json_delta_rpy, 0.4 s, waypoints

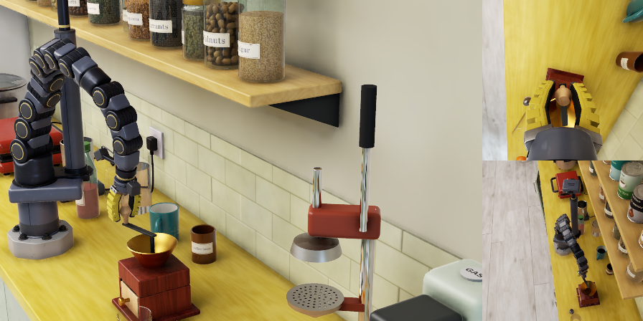R 302 234 209, -21 -11 -97, -52 86 1, 25. Camera 1973 319 885, -94 10 -32, 11 99 -1

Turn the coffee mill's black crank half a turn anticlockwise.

{"arm": {"position": {"x": 22.3, "y": -17.0, "z": 0.3}, "rotation": {"roll": 1.6, "pitch": -3.2, "yaw": 16.5}, "grip": 0.26}}
